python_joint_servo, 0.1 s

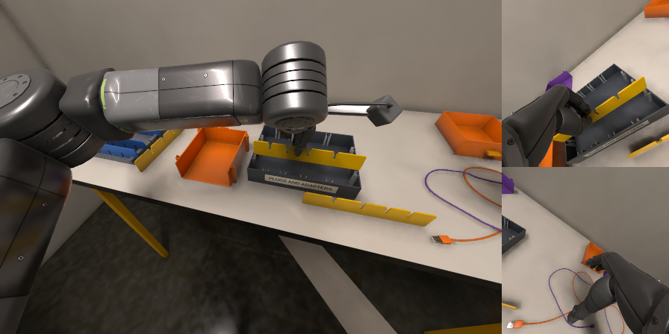R joints 141 80 -87 116 -100 93 -133, 476 -399 172, 9 -2 -100, 96 -25 9, 96, tips 15 -12 123, 21 106 124, 4 106 125, -13 107 122, -28 104 102. L joints 121 15 -86 102 -116 85 -102, 549 -54 89, 11 -3 -99, -98 18 -11, 0, tips 15 -41 123, 22 -53 125, 6 -52 125, -10 -40 61, -20 -38 54. Torso joints 115. Base. Camera 224 7 362, 69 10 -72, 11 -99 -3
right.servo_j([2.461, 1.395, -1.516, 2.027, -1.754, 1.630, -2.320])
right.gripper.move(0.096)
right.move_thumb(0.015, -0.012, 0.123)
right.move_index(0.021, 0.106, 0.124)
right.move_middle(0.004, 0.106, 0.125)
right.move_ring(-0.013, 0.107, 0.122)
right.move_little(-0.028, 0.104, 0.102)
left.servo_j([2.115, 0.262, -1.494, 1.779, -2.026, 1.475, -1.781])
left.gripper.move(0.000)
left.move_thumb(0.015, -0.041, 0.123)
left.move_index(0.022, -0.053, 0.125)
left.move_middle(0.006, -0.052, 0.125)
left.move_ring(-0.010, -0.040, 0.061)
left.move_little(-0.020, -0.038, 0.054)
torso.move(0.115)
base.move(0.000, 0.000, 0.000)

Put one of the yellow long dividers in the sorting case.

right.servo_j([2.461, 1.396, -1.516, 2.027, -1.753, 1.629, -2.320])
left.servo_j([2.108, 0.266, -1.499, 1.792, -2.038, 1.471, -1.771])
left.move_thumb(0.021, -0.077, 0.103)
left.move_index(0.019, -0.033, 0.115)
left.move_middle(0.004, -0.035, 0.114)
